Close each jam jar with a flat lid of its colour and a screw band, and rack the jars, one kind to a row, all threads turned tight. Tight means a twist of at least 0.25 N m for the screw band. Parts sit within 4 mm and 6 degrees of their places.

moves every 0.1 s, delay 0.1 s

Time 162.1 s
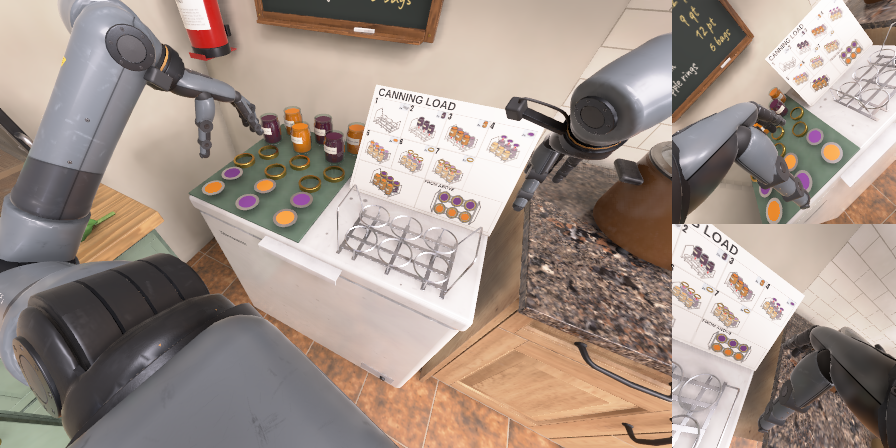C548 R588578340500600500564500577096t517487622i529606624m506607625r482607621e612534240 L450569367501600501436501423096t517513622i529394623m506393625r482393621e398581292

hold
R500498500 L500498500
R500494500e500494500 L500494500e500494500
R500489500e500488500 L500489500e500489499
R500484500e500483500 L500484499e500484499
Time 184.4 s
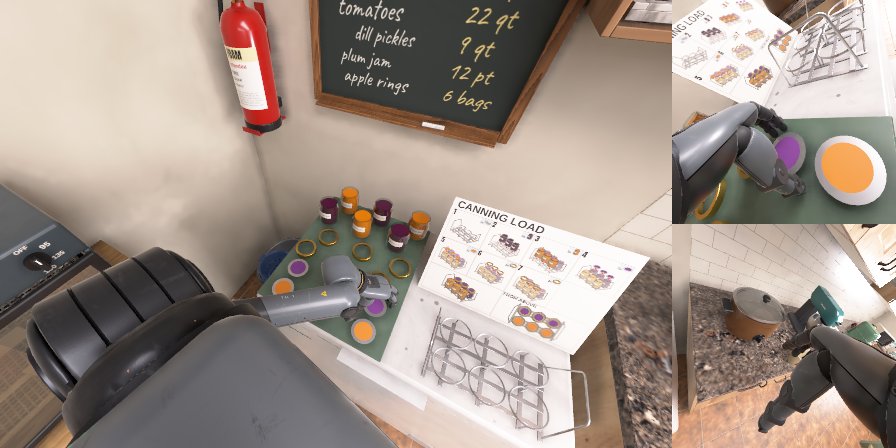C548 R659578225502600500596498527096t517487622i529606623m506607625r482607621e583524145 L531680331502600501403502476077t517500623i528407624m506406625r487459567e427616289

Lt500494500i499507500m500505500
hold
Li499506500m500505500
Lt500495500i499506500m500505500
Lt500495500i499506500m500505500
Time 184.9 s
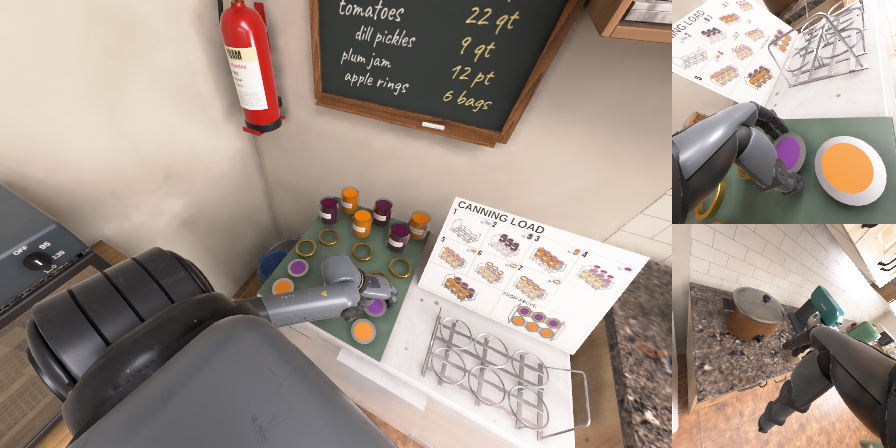C548 R659578225502600500596498527096t517487622i529606623m506607625r482607621e583524145 L531680331502600501403502476065t517495623i527414624m506412625r487459567e427616289

Lt500499500i500501500m500505500
Li500501500m500501500
Lt500497500r500500499
Li500502500r500500498
hold
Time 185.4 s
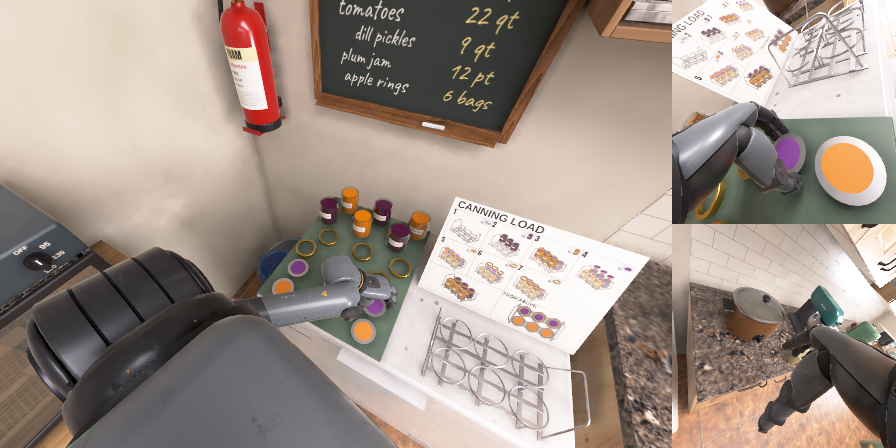C548 R659578225502600500596498527096t517487622i529606623m506607625r482607621e583524145 L531680331502600501403502476064t517495623i527415624m506414625r487459565e427616289

hold
L500492500
L500483503
L501476512500498500500
L502471524500496500500
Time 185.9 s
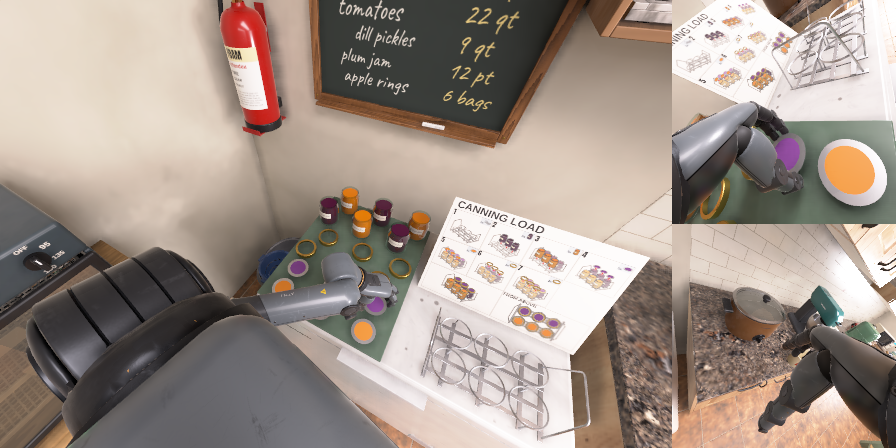C548 R659578225502600500596498527096t517487622i529606623m506607625r482607621e583524145 L531675332502600501403502476063t517494623i527415624m506414625r487459565e426615291

L503472535500494500500
L504476544500492500500
L504480548500491500500
L504482549500492500500
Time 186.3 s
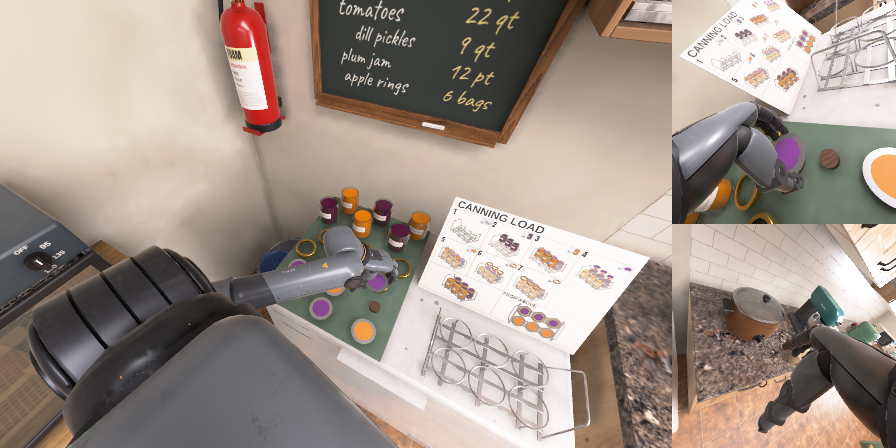C548 R659578225502600500596498527096t517487622i529606623m506607625r482607621e583524145 L532663348502600501406502466063t517494623i527415624m506414625r487459565e430614300

L504483549500492500500
L504485550500491500500
L504486550500491500500
L503486550501492500500
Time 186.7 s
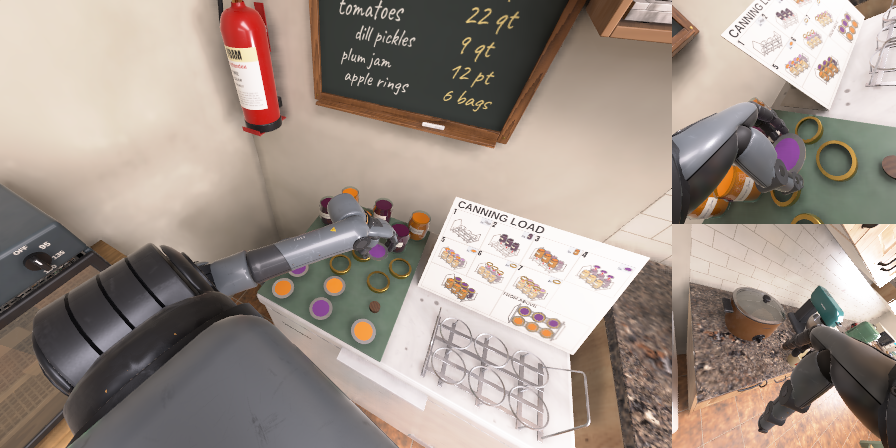C548 R659578225502600500596498527096t517487622i529606623m506607625r482607621e583524145 L534656370502600500411502454063t517494623i527415624m506414625r487459565e438611311

L504486550501492500500
L504486549501491500500
L504486549501491500500
L504487550500491500500
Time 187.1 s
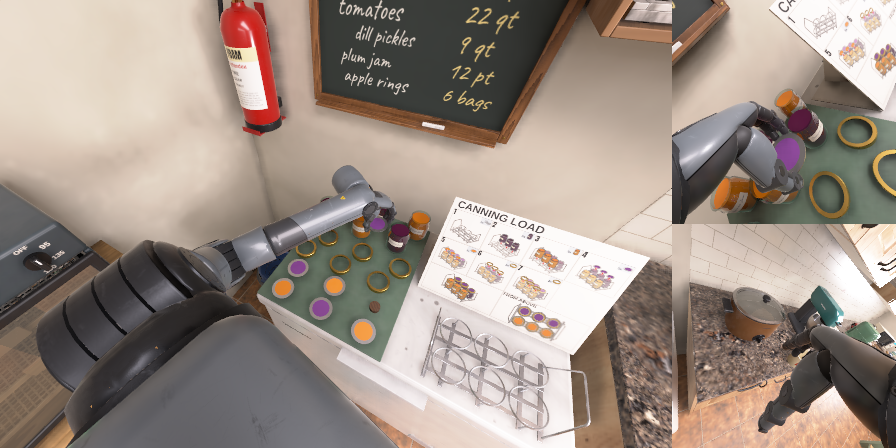C548 R659578225502600500596498527096t517487622i529606623m506607625r482607621e583524145 L535650391502600501418502443063t517494623i527415624m506414625r487459565e448607320

L504488550500491500500
L504490550501491500500
L504496548501492501500
L503502544501493501500
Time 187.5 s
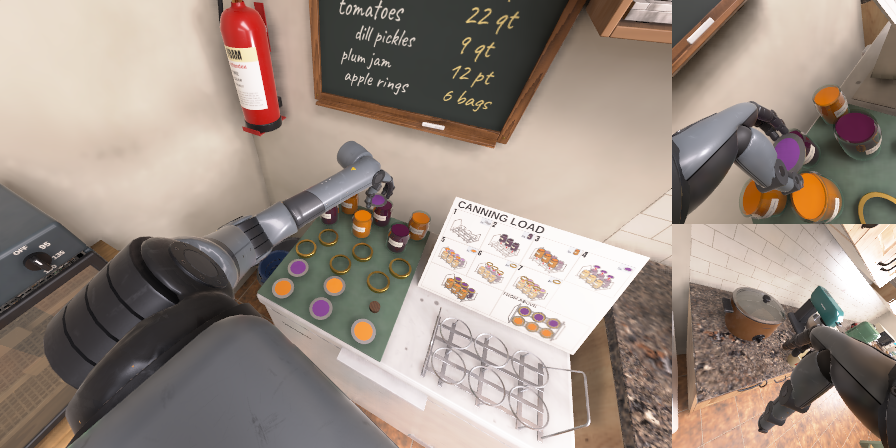C548 R659578225502600500596498527096t517487622i529606623m506607625r482607621e583524145 L537646413502600500426501433063t517494623i527415624m506414625r487459565e462600330

L502508530502495500500
L501512515502497500500
L500509505
hold
